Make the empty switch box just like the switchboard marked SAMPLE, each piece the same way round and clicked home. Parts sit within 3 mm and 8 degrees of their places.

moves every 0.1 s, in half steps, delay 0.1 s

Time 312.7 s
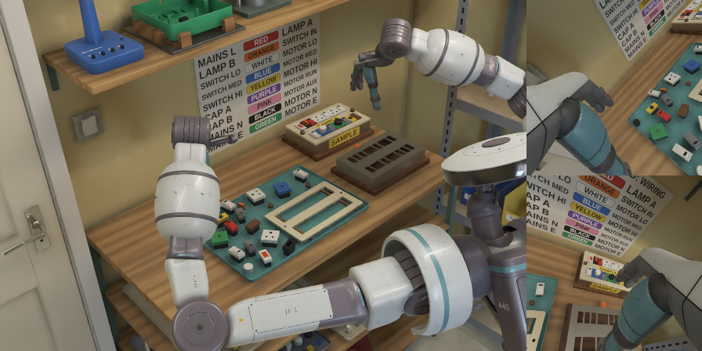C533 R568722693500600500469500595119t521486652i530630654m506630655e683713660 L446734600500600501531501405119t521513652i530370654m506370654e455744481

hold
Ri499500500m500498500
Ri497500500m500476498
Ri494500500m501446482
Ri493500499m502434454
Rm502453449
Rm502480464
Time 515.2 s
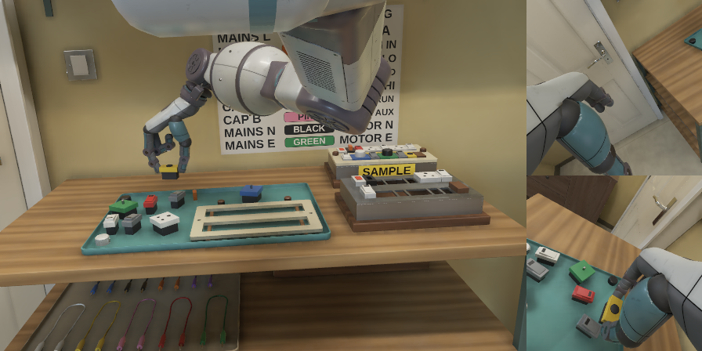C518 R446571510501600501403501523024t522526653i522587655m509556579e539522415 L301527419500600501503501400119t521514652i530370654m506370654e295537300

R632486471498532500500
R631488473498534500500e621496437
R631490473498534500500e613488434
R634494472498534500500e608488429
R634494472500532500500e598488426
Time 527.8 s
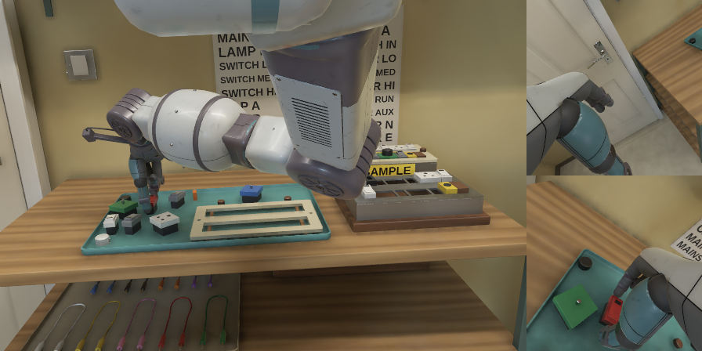C518 R428591500500600500500500600034t522520654i522595655m508554593e523543407 L301527419499600500503500400119t521514652i530370654m506370654e295537300

Rt500505500i501493500
Rt500504500i500494500
Rt500504500
Rt500506499i500493499m500500499
Rt501512497i502488497m500500496
Rt501516496i502483496
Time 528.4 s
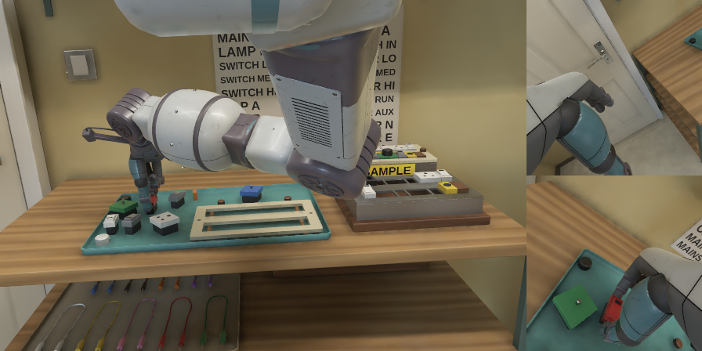C518 R428591500500600500500500600024t521527653i522588655m508554591e523543407 L301527418499600500503500400119t521514652i530370654m506370654e295537300

Ri502485497m500500496
Rt501518496i502483496m500500496
Rm500500496
Rm500500496
R500496500
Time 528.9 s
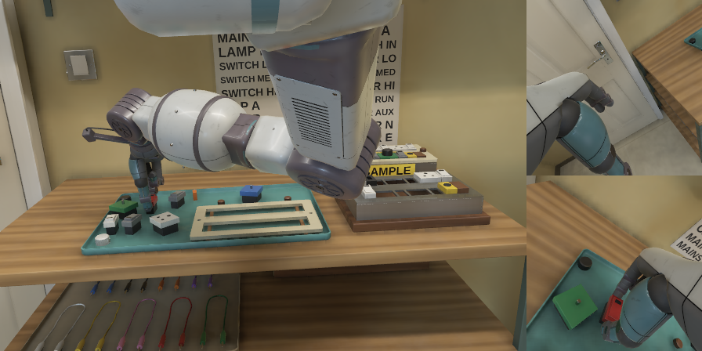C518 R428591500500600500500500600023t521527653i522588655m508554584e523543407 L301527418499600500503500400119t521514652i530370654m506370654e295537300

R502476500m501500496e507486509
R504452501
R518428501m500500497
R537420497t502517497m500501497
R573426499e566470502
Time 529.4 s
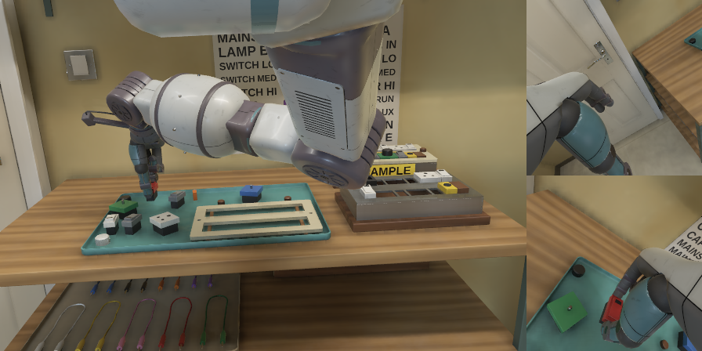C518 R432579500500600501500499600024t521527653i522588655m509555580e527539409 L301527419500600500503500400119t521514652i530370654m506370654e295537300

R604444497
R626462499
R630472497498498500500
R630482497e601478463
R628488497e599476460
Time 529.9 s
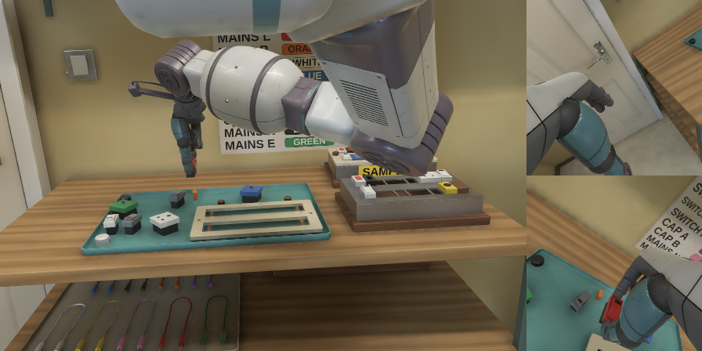C518 R461569499500600501499499600024t521527653i522588655m509555578e552533403 L301527419500600501503501400119t521514652i530370654m506370654e295537300

R630490499e596476456
R630494497e590478451
R632494498e587474448
R630496497e583472446
R630500497
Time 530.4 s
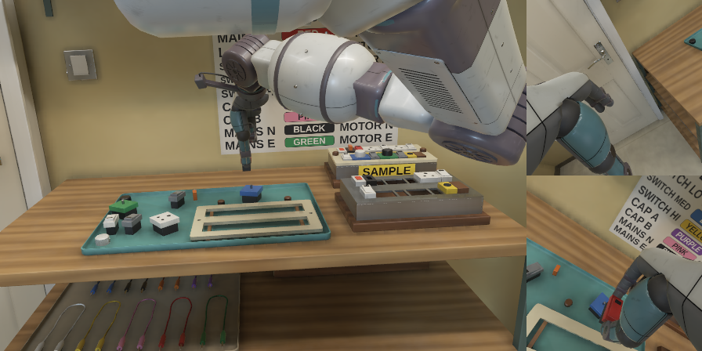C518 R494567498500600500499500600024t522527653i522588655m509555578e575527390 L301527419500600501503501400119t521514652i530370654m506370654e295537300

R630498497
R630500497
R630502497500498500500e565466443
R630502497e561462444
R630502497e555462446
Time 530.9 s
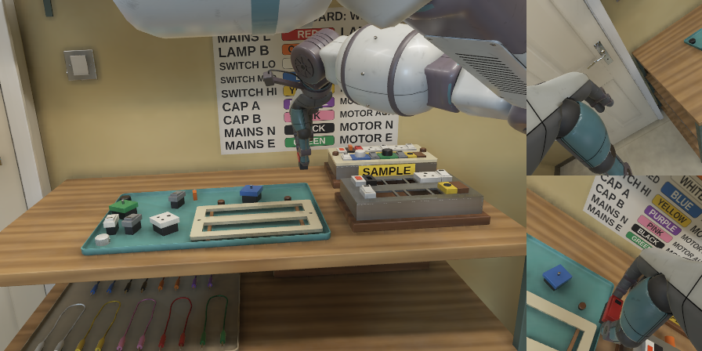C518 R527567498500600500498500600024t522527653i522588655m509555578e592519375 L301527419500600501503501400119t521514652i530370654m506370654e295537300

R628508495e548468449
R626508497e544470452
R616510497e535474459
R601512499e527478466
R577522498
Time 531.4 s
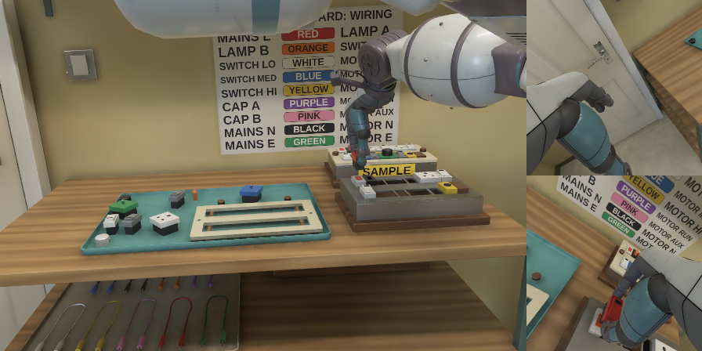C518 R557569497500600500498500600024t522527653i522588655m509555578e602512364 L301527419499600501503501400119t521514652i530370654m506370654e295537300

R555532498500500498500
R528528500
R512524500
R500516500
R500506500
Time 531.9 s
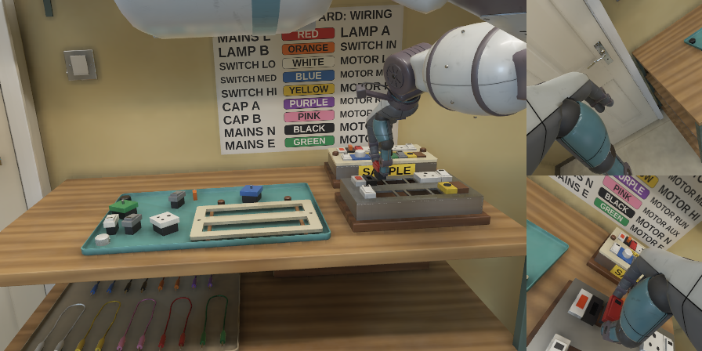C518 R565575496501600500498500600024t522527653i522588655m509555578e603513362 L301527419499600500503500400119t521514652i530370654m506370654e295537300

hold
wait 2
R498502498500498498500
R498506498
R498510498
R498510500
